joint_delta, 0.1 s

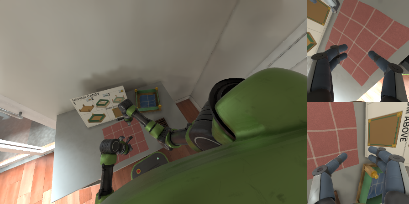R joints -23 9 91 15 -110 28, 519 -13 908, 42 13 -90, 91 -10 41, 50, tips 0 -34 145, 12 33 146, -12 33 146. L joints -28 -23 126 22 -103 47, 333 61 931, 47 -12 -87, -84 -36 -41, 50, tips 0 34 145, 12 -33 146, -12 -33 146. Torso joints 733. Base. Camera 92 -34 1726, 47 -27 -84, -50 -87 0

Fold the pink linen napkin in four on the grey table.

R513577391643494760499t500500500i500500500m500500500 L545527474598459673501t500500500i500500500m500500500 B500500500
